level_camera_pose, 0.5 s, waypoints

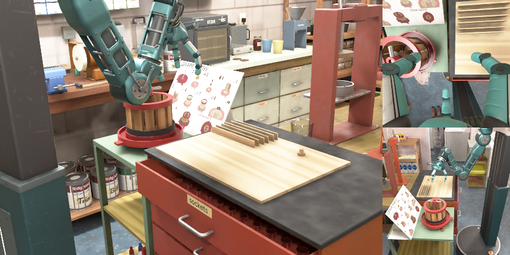R -50 256 1338, 10 99 14, 8 13 -99, 112, tips 0 -65 152, 56 32 152, -56 32 152. Base. Camera 481, -1 32 95, 100 4 0
R488564585510599514508513401112t500500500i500500500m500500500 B500500500

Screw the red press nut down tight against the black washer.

done
